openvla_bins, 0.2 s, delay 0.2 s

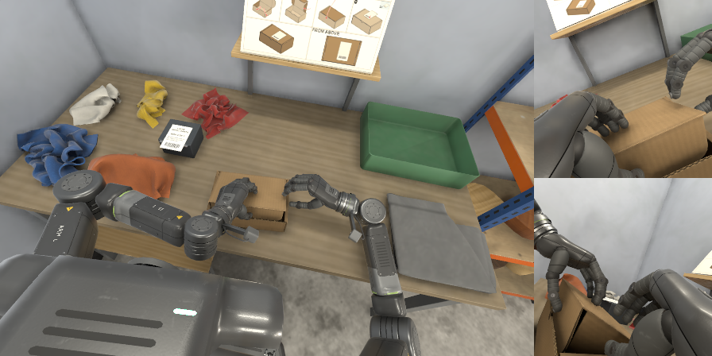R 64 53 708, -84 17 51, -43 -78 -45, 30, tips 14 17 124, 21 63 125, 4 61 125, -12 62 122, -28 62 109. L -46 69 703, 33 23 92, -13 97 -20, 55, tips 15 -10 124, 21 -78 125, 4 -82 125, -12 -83 121, -28 -78 109. Base. Camera 734, 6 -55 -83

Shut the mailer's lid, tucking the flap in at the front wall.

142 125 114 116 150 129 72 128 130 128 128 128 128 128 128 128 128 128 128 128 129 128 128 129 127 128 128 128 100 128 128 128 128 128 128 128 129 128 128 128 128 128 128 128 128 128 128
